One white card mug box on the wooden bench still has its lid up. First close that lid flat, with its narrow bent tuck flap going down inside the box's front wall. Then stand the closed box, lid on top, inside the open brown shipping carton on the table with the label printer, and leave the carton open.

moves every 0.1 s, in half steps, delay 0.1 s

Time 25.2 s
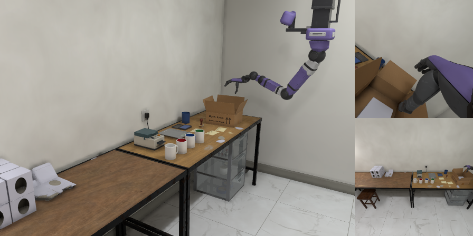C516 R618618908460589522422454542093t515490622i521603619m504605622r487606620l472601599e720615840

hold
hold
hold
hold
hold
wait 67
done
